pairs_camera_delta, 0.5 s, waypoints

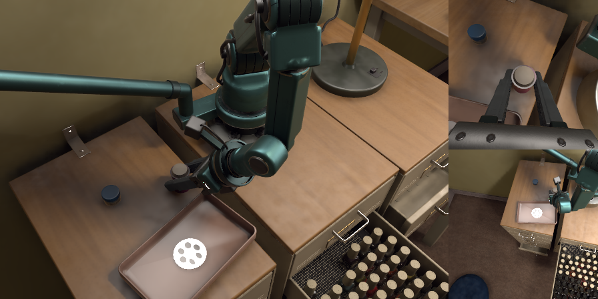R -80 49 774, -59 17 79, 54 -64 55, 32. Camera 646, 1 -64 -77

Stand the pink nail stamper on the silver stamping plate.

position x=+2 y=-9 z=-32 rotation rx=+0.0 ry=-2.9 rz=-3.6 grip=-32
